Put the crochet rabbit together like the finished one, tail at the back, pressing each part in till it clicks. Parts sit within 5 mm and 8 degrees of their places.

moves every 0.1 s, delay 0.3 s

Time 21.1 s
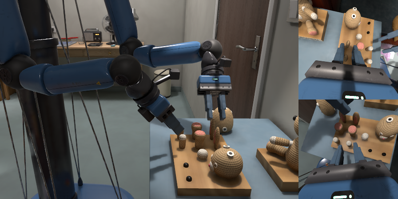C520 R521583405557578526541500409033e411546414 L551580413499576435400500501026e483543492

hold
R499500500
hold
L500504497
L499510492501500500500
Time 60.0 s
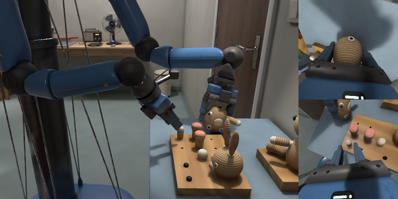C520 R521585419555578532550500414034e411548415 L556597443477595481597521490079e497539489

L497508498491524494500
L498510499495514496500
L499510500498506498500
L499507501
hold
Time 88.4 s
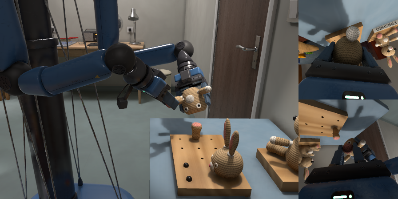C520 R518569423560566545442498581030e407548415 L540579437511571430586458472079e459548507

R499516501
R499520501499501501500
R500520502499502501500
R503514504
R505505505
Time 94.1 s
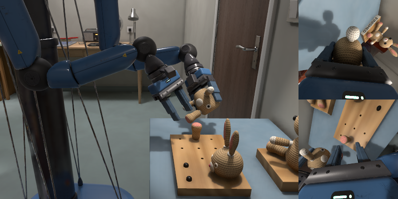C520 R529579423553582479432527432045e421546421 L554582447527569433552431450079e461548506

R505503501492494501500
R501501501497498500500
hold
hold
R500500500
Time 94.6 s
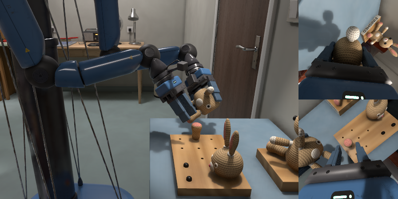C520 R534582424557575467450500413045e423545423 L554582447527569433552431450079e461548506

hold
R501501500
R505506497
R509512495
R511514494
R510514494
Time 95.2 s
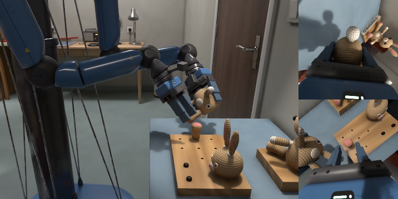C520 R534582424557576467450500413045e424545423 L554582447527569433552431450079e461548506

R508511495
R505507497
R502503499
hold
hold
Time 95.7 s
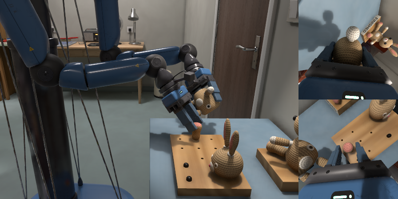C520 R539589420557575467450500413045e428544423 L554582447527569433552431450079e461548506

R499500500501500500460
R499500500501500500460
R500500500500500500460
R500499500499500500463
hold
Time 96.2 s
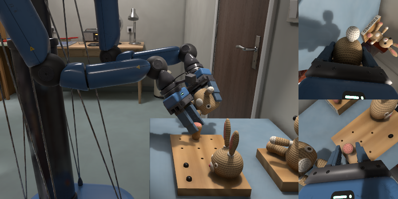C520 R539590420557576468450501413037e428544423 L554582447527569433552431450079e461548506

hold
R500500500
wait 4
R500490500
R500481500502500500500
R500480502509504500500
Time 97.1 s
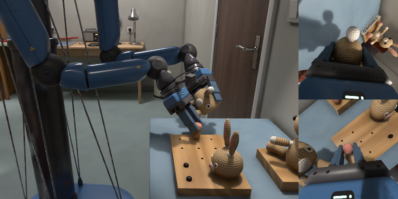C520 R540590420557576467450500413031e428544423 L554582447527569433552431450079e461548506

R500482503518509499500
R500484504525513499500
R501487506529515499500
R501488507531516499500
R501488507532515500500
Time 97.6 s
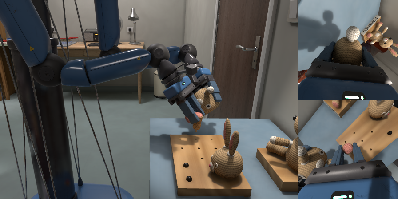C520 R539580422554581480440521423031e429543422 L554582447527569433552431450079e461548506

R501488507533514500500
R502487507533514500500
R502486507532513501500
R502484507530512501500
R502484506524508501500
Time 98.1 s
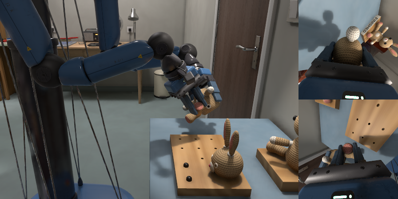C520 R540574425554582516424556468031e430543417 L554582447527569433552431450079e461548506

R501487505516505500500
R501492503509503500500
hold
R500499500
hold
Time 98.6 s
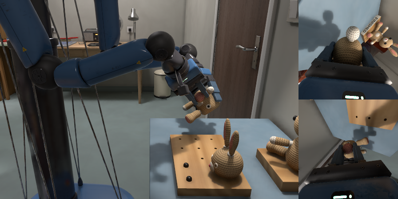C520 R541567428557572539421561503031e430543414 L554582447527569433552431450079e461548506

hold
R504505496
R509511493
R512515491499500500500
R512515492
R508511499499501500500
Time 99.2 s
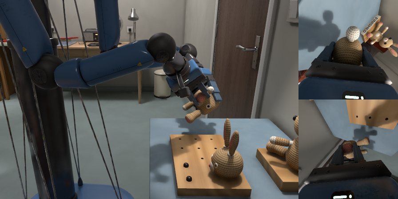C520 R543569427557572539421561503031e432542413 L554582447527569433552431450079e461548506

R504506505
R502502505
hold
hold
hold
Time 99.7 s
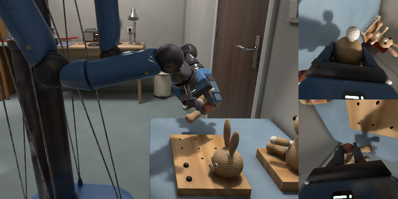C520 R548574426557573538421561503031e435541413 L554582447527569433552431450079e461548506

R499500500
R499500502
R500500504
R501501505
R501501505
R501501505
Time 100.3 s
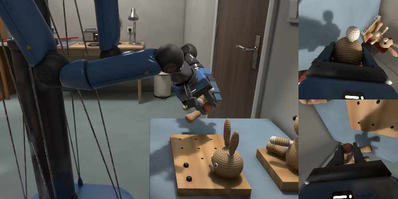C520 R547574427557573538421561503031e435541413 L554582447527569433552431450079e461548506

R501502505
R501502505
R501502505
R501502505
R501502505
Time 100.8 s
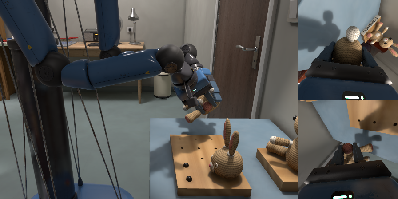C520 R548575429558573538421561503031e435541414 L554582447527569433552431450079e461548506

R502502507
R502503508
R502503509
R502504509
R503504511
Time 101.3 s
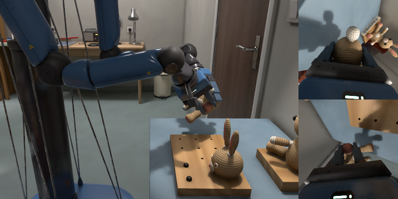C520 R549576431558573537421561503031e436541415 L554583448528570434553431450079e461548506

R503505512
R499499500 L499499499500500500500
hold
R499500500
L500500500
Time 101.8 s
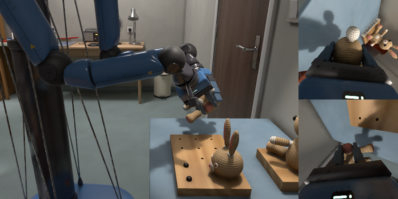C520 R550576432558573536421561503031e436541415 L555583449529570435553432450079e460548506

hold
hold
R499499501500499500512
hold
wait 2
R497498499
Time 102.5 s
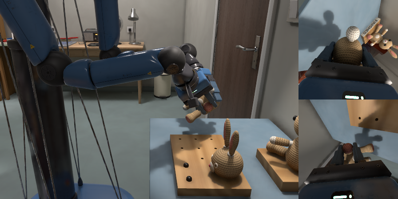C520 R549576431558573537421561503032e436541415 L554583449529570434553431450079e460548506

R492490495
R484483489499500500483
R474480481493498499500
R464484474486496498500 L501499500501501500500
R458497468476493497500 L505503498504504501500
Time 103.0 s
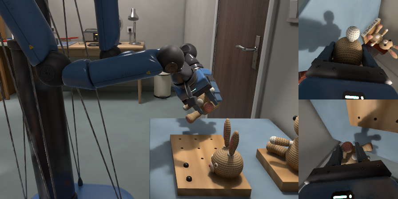C520 R547573430557573537421561503043e433542414 L555583449529570435553432450079e460548506

R455511465467490497500 L509507497509509503500
R455519464463488499500 L511510497515515506500
R456522465463487501500 L512510498520520509500
R456523465464486503500 L512509499522523510500
R456523465464485504500 L511508500521523511500
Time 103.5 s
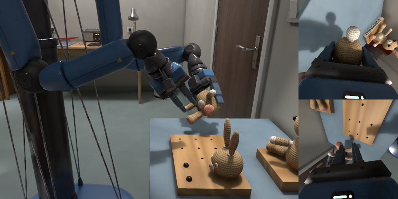C520 R525572414558581512426558467026e413547416 L557585448520577439549439438079e472548503

R455524465466486506500 L509508501520523512500
R456523467470487507500 L509507501519523513500
R466517475480491505500 L508508501517521512500
R476511483490496503500 L507509501515518511500
R486506491495498501500 L504513501510512508500
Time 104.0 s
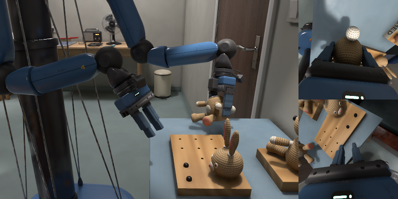C520 R501584395554580473439515422026e388548418 L563591447481595474522478405079e503536490

R495502497 L501517501505505504500
L499517502
L500511501
L500505500
hold
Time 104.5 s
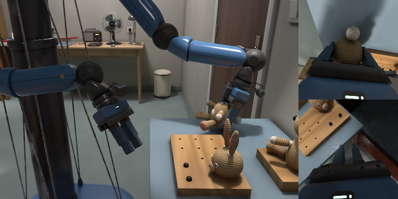C520 R492589388553577464444500417026e381547420 L566598448464593500501500400079e517524481

L500500500500501500500
hold
R500500500
L499500500500500500515
hold
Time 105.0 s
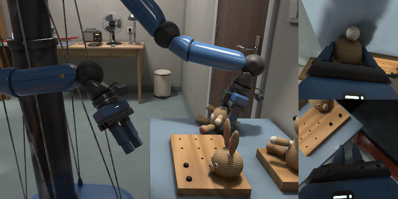C520 R492589388553577464444500417026e381547420 L566600448464593500500500400079e517524480

hold
hold
hold
L503492500
L507482500
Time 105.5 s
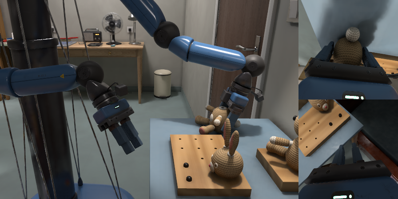C520 R492589388553577464444500417026e381547420 L566601448464593500500500400094e517524480

L513471497500500499500
L518461493501500498500
L522455488503500497500
L523453482505501495500
L522453477505501493500
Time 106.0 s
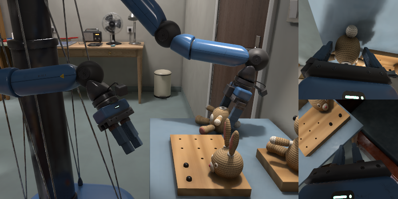C520 R492589388553577464444500417026e381547420 L570591447465594500500500400094e519521479

L520453474505501491500
L517454470505502490500
L513454467505502488500
L507458462505501486500
L500463458504501484500
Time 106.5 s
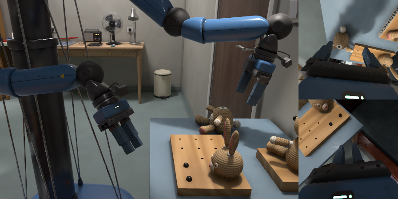C520 R492589388553577464444500417026e381547420 L582565435478597508499508400094e526508468

L489472455502502483500
L480482453501502482500
L471493455499502483500
L465503458498502484500
L462511463497502486500
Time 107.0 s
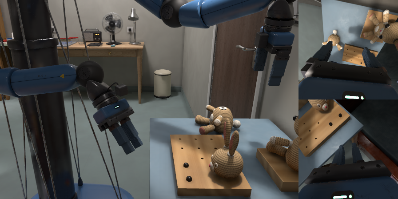C520 R492589388553577464444500417026e381547420 L582545412507599515500515401094e517506454

L460517466496502487500
L459522470495501489500
L458526473495501490500
L458529475495501491500
L459532478495502493500
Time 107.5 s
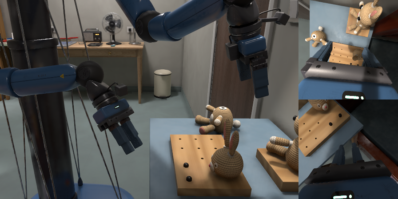C520 R492589388553577464444500417026e381547420 L561550391535593509500510400094e496519449

L466533482496502494500
L475534486497501495500
L489530492
L502524497
L508516499499500500500
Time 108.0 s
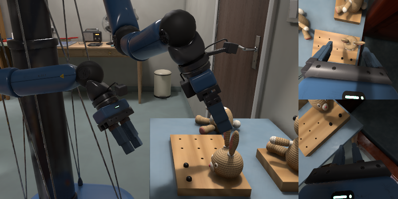C520 R492589388553577464444500417026e381547420 L540567379549587501499502400094e481527452

L507510500
L504506501
hold
L500500500
L500500500
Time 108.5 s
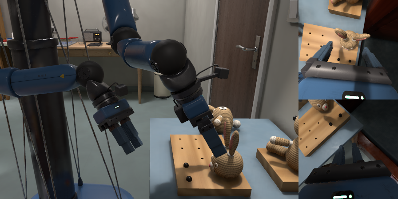C520 R492589388553577464444500417026e381547420 L541577377550587500499500400094e482527452

hold
hold
L505508500
L510516499
L513520499500501500500
L514521499
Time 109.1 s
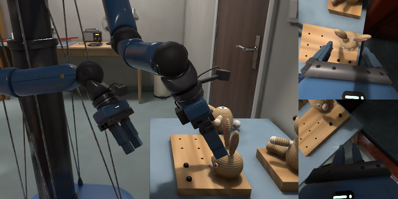C520 R492589388553577464444500417026e381547420 L542578377550587499499500400094e483527452

L512521500
L510518499
L508513500
L505508500
L502504500
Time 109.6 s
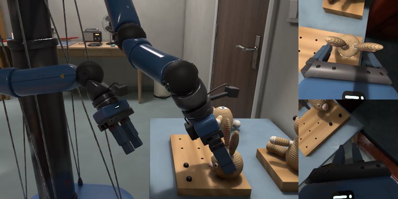C520 R492589388553577464444500417026e381547420 L548590377550587499498500400094e487522448

hold
hold
L500499500500500500460
L500500500500500500460
L500500500500500500460
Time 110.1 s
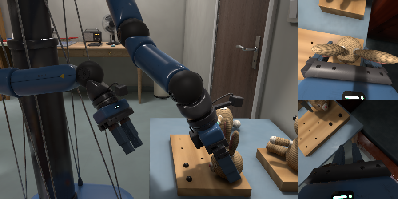C520 R492589388553577464444500417026e381547420 L550593377550587499498500400094e488520447

L500499500500500500460
L500499500500500500460
L500500500500500500490
L500500500500500500490
L500499500500500500490
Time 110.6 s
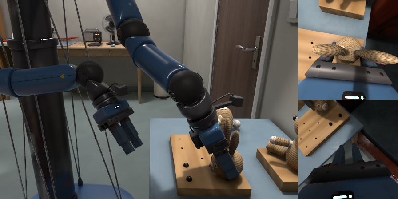C520 R492589388553577464444500417026e381547420 L550593377550587499498500400072e488520447

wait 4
L500491500
L500482500499499500500
L500482501494494503500
L499488502488488506500
L499493502483483509500
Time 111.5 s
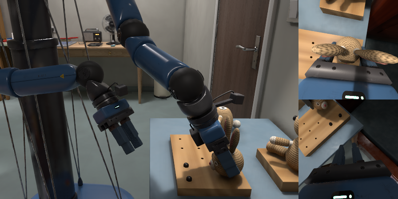C520 R492589388553577464444500417026e381547420 L550589377550587499499500400072e488522448

L500496502479478511500
L500497502478476512500
R501500500 L500498502478476513500
R509500500 L500498502479476514500
R519499499500501500500 L501498502480476514500
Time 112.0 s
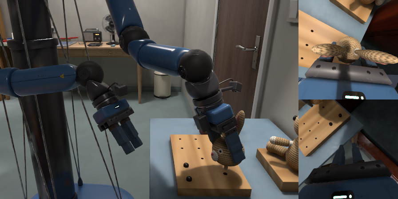C520 R492589388553577464444500417026e381547420 L550585378537592484535471411072e489528456

R532499498 L501498502479476515500
R542500498500501500500 L501499502479476515500
R547499498500502500500 L501498503480477516500
R546499498 L501497503481477517500
R535499499 L502497503481477518500
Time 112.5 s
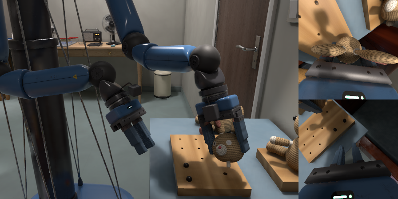C520 R505589388552577464443500418026e395548418 L550584379524589461578459454072e489534466

R522499500500500500500 L502497503481478518500
R510499500 L502496503481478518500
R503499500 L501496504482480517500
R500499500 L501496505486485514500
L503497505491490510500
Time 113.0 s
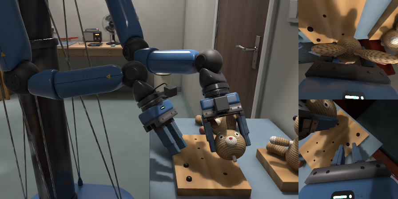C520 R522589387552577463442500419026e412548416 L552583380517577439598483505072e488538476

L502498503495495505500
L501499501498498501500
hold
L499500500500500500500
hold
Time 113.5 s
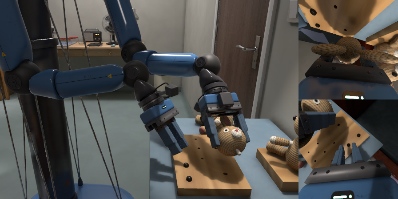C520 R522588387552577463442500419026e412548416 L553581382517569430597501524072e486540480

hold
R505507497
R509513495
R511515493
R510514493
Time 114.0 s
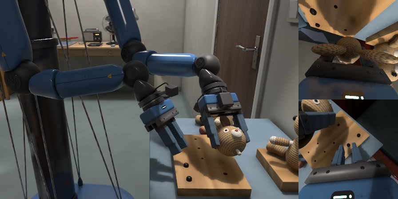C520 R523590386552577463442500419026e413547416 L552581382517569430597501524072e486541480

R507511495
R504507497
R502503498
hold
hold
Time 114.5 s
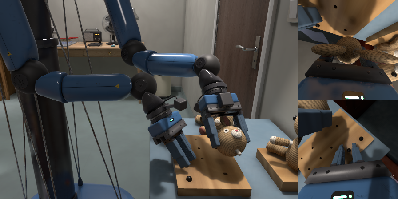C520 R528597383552577463442500419026e418547415 L552582382516569430597501524072e486541480

R500499501500500500474
hold
R500500500
hold
hold
hold
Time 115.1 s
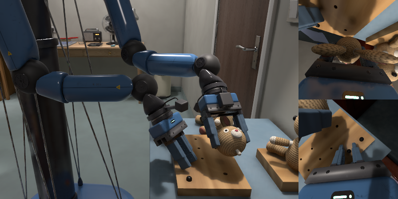C520 R528597383552577463442500419015e418546415 L552582382517569430597501524072e486541480

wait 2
R500495500
R499490500
R499484500
R500478500
R503466500503502498500
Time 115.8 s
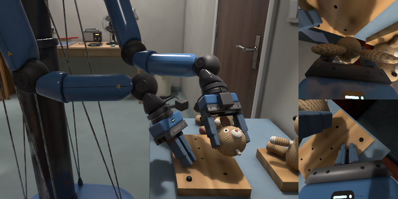C520 R528595383552577463442500419012e418546415 L552582382517569430597501524072e486541480

R507455500506505495500
R511447500510509491500
R515447500513512487500
R520461499517515484500
R524478498520516482500
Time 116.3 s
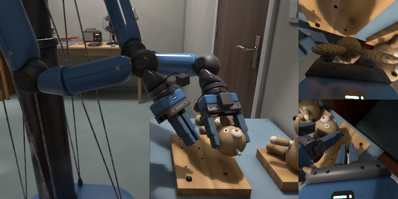C520 R530574383555576466436512424012e421546414 L552582382517569430597501524072e486541480

R522495498516513485500
R517504498510509490500
R510505499505504495500
R504502500502501498500
hold
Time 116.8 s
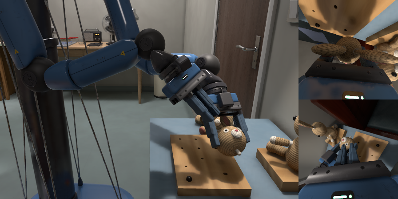C520 R542564382567569472429549450012e426544413 L552582382517569430597501524072e486541480

R499499500
hold
hold
R506500493
R511500486
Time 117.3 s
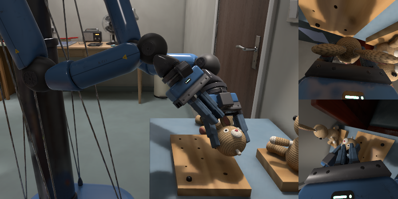C520 R542564382568568472429552452012e426544412 L552582382517569430597501524072e486541480

R511503489500500501500
R508506496
R504504500
R501501501
hold
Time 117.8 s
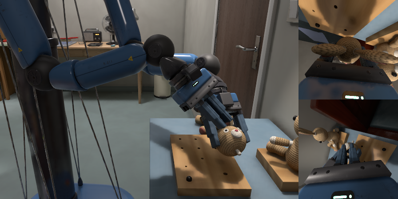C520 R547566378567568472429551452012e431543411 L552582382517569430597501524072e486541480

hold
hold
R500501500
R501503501
R501504502
R501504502
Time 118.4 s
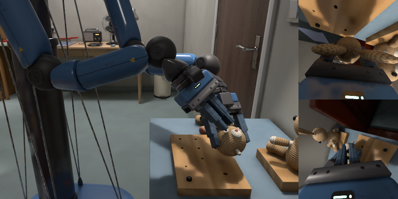C520 R547566378568568472429551452012e431542411 L552582382517569430597501524072e486541480

R502504502
R502504502
R502504501
R502504501 L500499500
R502505500
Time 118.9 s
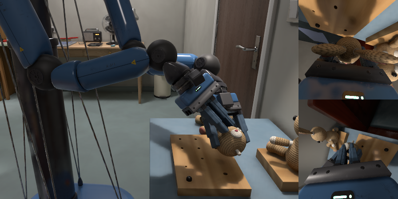C520 R548569379568568472429551452012e431542411 L552582382517569430597501524072e486541480

R503506500
R504507500
R504508500
R504509500
R504510500
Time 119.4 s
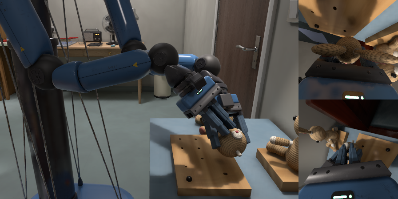C520 R549570379568568472429551452012e432542411 L553583382517570431597501525072e487540480

R505511500
R499499500 L499499500500500500500
hold
L500499501
hold
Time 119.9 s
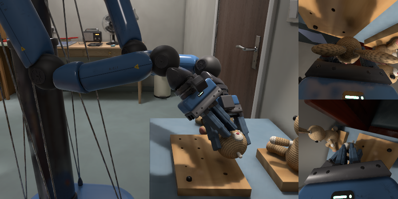C520 R550572379568568472429551452013e432542411 L553584382517571432597501525072e487540479

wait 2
R500500500
R500502500
R501504500
R502505500
R503506500
